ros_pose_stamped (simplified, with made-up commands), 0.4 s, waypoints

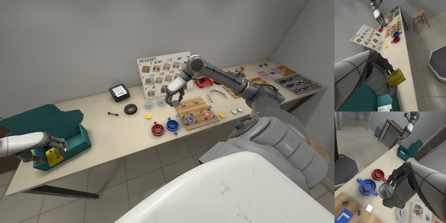R 480 -342 161, -1 0 -100, 15 99 0, 42, tips 13 14 134, 26 74 136, 6 72 136, -11 46 60. L 506 241 173, 1 0 -100, -17 99 0, 35, tips 13 -18 134, 25 -70 135, 7 -69 136, -11 -46 60. Base. Camera 118 -44 628, 54 -36 -76, -56 -83 0
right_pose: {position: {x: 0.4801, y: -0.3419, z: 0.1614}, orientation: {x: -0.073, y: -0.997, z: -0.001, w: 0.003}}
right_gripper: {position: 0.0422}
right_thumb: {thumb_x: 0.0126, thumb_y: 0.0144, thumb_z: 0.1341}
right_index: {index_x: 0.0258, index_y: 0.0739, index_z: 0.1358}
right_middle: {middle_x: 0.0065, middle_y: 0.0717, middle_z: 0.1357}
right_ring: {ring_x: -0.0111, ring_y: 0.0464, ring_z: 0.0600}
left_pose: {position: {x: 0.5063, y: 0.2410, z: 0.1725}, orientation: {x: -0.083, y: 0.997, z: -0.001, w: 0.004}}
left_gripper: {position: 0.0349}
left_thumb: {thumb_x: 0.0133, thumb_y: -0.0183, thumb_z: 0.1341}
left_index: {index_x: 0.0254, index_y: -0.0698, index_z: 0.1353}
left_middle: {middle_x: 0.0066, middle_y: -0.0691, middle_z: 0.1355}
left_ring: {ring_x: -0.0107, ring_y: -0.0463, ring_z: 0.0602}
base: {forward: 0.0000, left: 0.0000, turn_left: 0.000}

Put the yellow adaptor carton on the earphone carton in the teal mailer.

right_pose: {position: {x: 0.5075, y: -0.2427, z: 0.1741}, orientation: {x: -0.068, y: -0.998, z: -0.001, w: 0.001}}
right_gripper: {position: 0.0276}
right_thumb: {thumb_x: 0.0126, thumb_y: 0.0304, thumb_z: 0.1321}
right_index: {index_x: 0.0248, index_y: 0.0663, index_z: 0.1332}
right_middle: {middle_x: 0.0061, middle_y: 0.0641, middle_z: 0.1324}
right_ring: {ring_x: -0.0111, ring_y: 0.0465, ring_z: 0.0600}
left_pose: {position: {x: 0.5058, y: 0.2461, z: 0.1731}, orientation: {x: -0.070, y: 0.998, z: 0.002, w: 0.000}}
left_gripper: {position: 0.0211}
left_thumb: {thumb_x: 0.0123, thumb_y: -0.0334, thumb_z: 0.1319}
left_index: {index_x: 0.0245, index_y: -0.0633, index_z: 0.1337}
left_middle: {middle_x: 0.0068, middle_y: -0.0616, middle_z: 0.1326}
left_ring: {ring_x: -0.0107, ring_y: -0.0459, ring_z: 0.0603}
base: {forward: 0.0001, left: 0.0000, turn_left: 0.000}
